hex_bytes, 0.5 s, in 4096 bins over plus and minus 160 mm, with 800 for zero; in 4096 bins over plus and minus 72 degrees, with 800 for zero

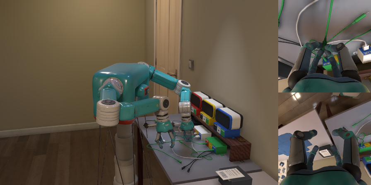R 130 601 1195, 16 99 -2, 82 -12 56, 55, tips 0 -34 123, 34 0 123, 0 34 123, -34 0 123. L 301 735 1519, 14 99 0, -51 8 86, 7, tips 0 9 120, 13 0 122, 0 -11 122, -7 0 121. Base. Camera 816, 0 27 96, 100 1 0

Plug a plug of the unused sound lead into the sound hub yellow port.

80080080080080080090080080080080080080080080080080080080051B647A40803792543FFF800800800800800800800800800800800800800800800
